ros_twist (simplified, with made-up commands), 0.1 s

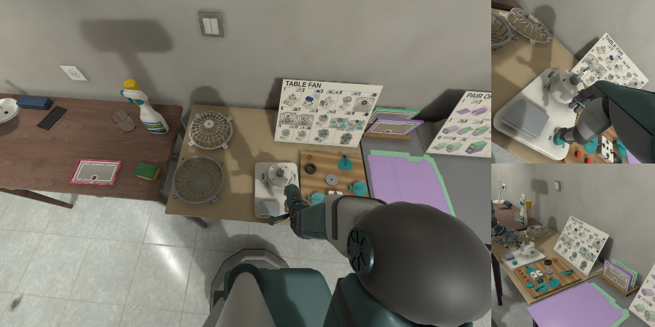R 99 425 131, 0 0 -100, 13 99 0, 44, tips 15 17 124, 21 76 126, 4 77 125. Base. Head 90 65. Camera -60 234 884, 0 42 -91, 100 0 0

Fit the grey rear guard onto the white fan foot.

twist: {linear: {x: -0.004, y: 0.001, z: -0.001}, angular: {x: 0.00, y: 0.00, z: 0.00}}
gripper: {position: 0.045}
thumb: {thumb_x: 0.000, thumb_y: 0.000, thumb_z: 0.000}
index: {index_x: 0.000, index_y: 0.000, index_z: 0.000}
middle: {middle_x: 0.000, middle_y: 0.000, middle_z: 0.000}
cmd_vel: {linear: {x: 0.000, y: 0.000}, angular: {z: 0.48}}
head: {pan: 0.00, tilt: 0.00}
